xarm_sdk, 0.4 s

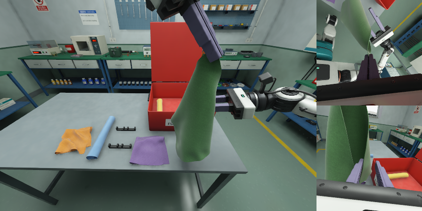R 499 -147 1073, 27 93 -27, 96 -28 0, 39. L 425 -130 1270, -25 -60 -76, 72 -64 26, 2. Base. Head 0 36. Camera 157 0 1318, 81 0 -59, 0 -100 0
right.set_servo_cartesian([499.2, -146.6, 1073.4, -179.2, -74.6, 72.9])
right.set_gripper_position(259)
left.set_servo_cartesian([425.2, -130.2, 1270.1, 160.8, 36.2, 36.8])
left.set_gripper_position(13)
base.move(0.0, 0.0, 0.0)
head.move(0.1, 36.1)

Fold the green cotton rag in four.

right.set_servo_cartesian([498.5, -153.6, 1046.1, -179.6, -77.3, 68.3])
left.set_servo_cartesian([425.1, -130.2, 1270.1, 160.8, 36.2, 36.8])
left.set_gripper_position(0)
base.move(0.1, 0.0, 0.0)
head.move(0.1, 36.2)
